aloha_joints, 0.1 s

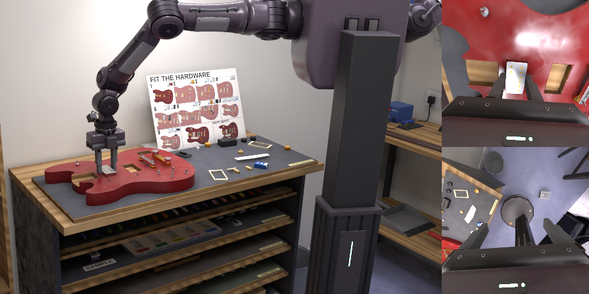R joints 157 53 -121 141 -77 43 -157, 305 -191 439, 0 1 -100, -51 -86 -1, 110. L joints 69 98 -122 71 -40 18 -85, 182 690 73, 0 0 -100, 42 -91 0, 37. Torso joints 917. Base. Camera -1466 696 714, 92 -21 -32, -20 -98 5
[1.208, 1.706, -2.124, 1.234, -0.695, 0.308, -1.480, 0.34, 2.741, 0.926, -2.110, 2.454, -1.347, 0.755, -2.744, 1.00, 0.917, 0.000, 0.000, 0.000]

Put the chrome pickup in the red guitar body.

[1.205, 1.697, -2.132, 1.227, -0.687, 0.314, -1.473, 0.48, 2.739, 0.922, -2.108, 2.452, -1.345, 0.756, -2.742, 1.00, 0.917, 0.000, 0.000, 0.000]
